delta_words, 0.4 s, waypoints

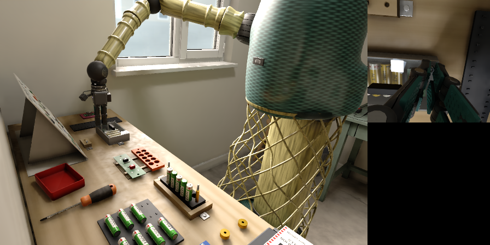R -362 424 1005, -2 100 1, -44 -1 90, 7. Base. Camera 484, 2 38 93, 100 -6 0

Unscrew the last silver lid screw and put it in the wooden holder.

R left 4 away 6 ccw 19 close 7 B500500500
